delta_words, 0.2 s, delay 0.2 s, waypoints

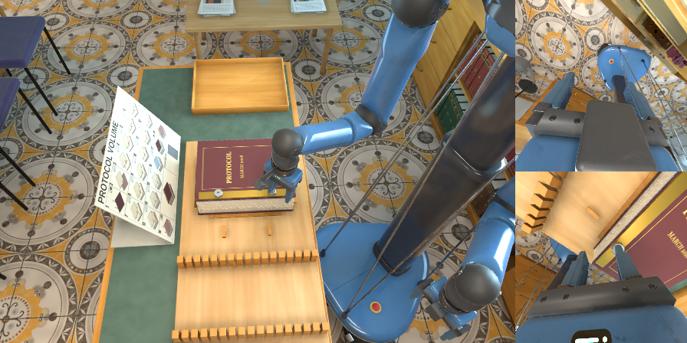R 72 957 572, -1 100 -2, -80 0 60, 50. L 416 938 227, 0 100 0, -48 0 88, 94. Base. Camera 1105, 1 83 56, 100 -1 0

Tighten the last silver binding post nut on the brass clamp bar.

R right 60 near 70 tipnear 4 ccw 16 tipleft 3 L down 1 B500500500
